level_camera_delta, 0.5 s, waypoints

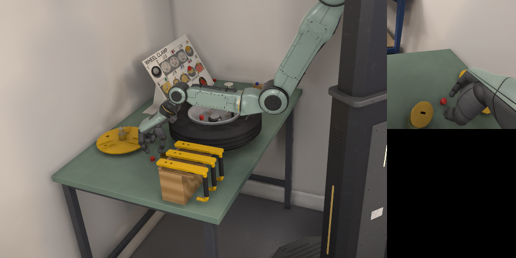R -226 864 1461, 0 100 0, -99 0 14, 16, tips 19 32 148, 21 81 150, 8 52 89, -13 49 80. Base. Camera 1647, -4 47 88, 100 8 0

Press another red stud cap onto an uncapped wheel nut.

R491521493499500500498t501502500i500497500m500500500r500500500 B500500500
